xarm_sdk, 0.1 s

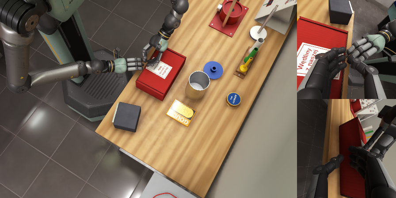R 372 35 810, 66 66 -36, 46 2 89, 14, tips 0 -17 145, 23 14 146, 0 15 147, -23 14 146. L 411 52 872, -12 -72 -68, -96 -8 26, 4, tips 0 12 145, 23 -11 146, 0 -10 147, -23 -5 145. Base. Camera 744 -494 2142, -17 28 -95, 85 53 1
right.set_servo_cartesian([372.0, 34.8, 810.1, 111.9, -16.8, 128.7])
right.set_gripper_position(92)
right.move_thumb(0.0, -16.6, 144.8)
right.move_index(23.0, 14.0, 146.2)
right.move_middle(0.0, 14.7, 146.8)
right.move_ring(-23.0, 14.1, 146.3)
left.set_servo_cartesian([411.0, 52.1, 872.3, 159.2, -43.4, -70.5])
left.set_gripper_position(30)
left.move_thumb(0.0, 11.9, 144.6)
left.move_index(23.0, -10.5, 146.5)
left.move_middle(0.0, -10.2, 146.9)
left.move_ring(-23.0, -4.8, 145.5)
base.move(0.0, 0.0, 0.0)

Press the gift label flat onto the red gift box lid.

right.set_servo_cartesian([372.6, 35.1, 810.1, 111.9, -16.9, 128.7])
right.move_thumb(0.0, -17.1, 144.9)
right.move_index(23.0, 14.1, 146.2)
right.move_middle(0.0, 14.8, 146.7)
right.move_ring(-23.0, 17.2, 147.1)
left.set_servo_cartesian([410.3, 52.5, 871.8, 159.0, -43.4, -70.4])
left.set_gripper_position(34)
left.move_thumb(0.0, 12.7, 144.6)
left.move_index(23.0, -10.0, 146.4)
left.move_middle(0.0, -10.0, 146.4)
left.move_ring(-23.0, -11.7, 146.4)
base.move(0.2, 0.0, 0.0)
